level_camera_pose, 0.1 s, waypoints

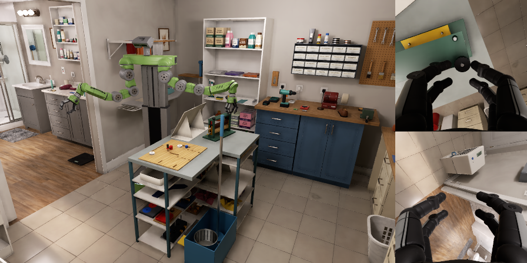R -1138 631 2170, -56 70 -44, -55 -71 -44, 53, tips 19 -34 146, 18 35 146, -18 35 146, -18 -34 146. L 319 687 2344, 0 100 0, 86 0 51, 33, tips 19 24 147, 18 -25 147, -18 -24 146, -18 24 147. Base. Camera 896, 0 35 94, 100 -1 0
R216658792444570456445429456053t500500500i500500500m500500500r500500500 L580672836500600500586500551033t500500500i500500500m500500500r500500500 B500500500

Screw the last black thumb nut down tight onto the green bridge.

R216658793444570456445429457053 L582672839500600500528500596034m500501499 B501500500
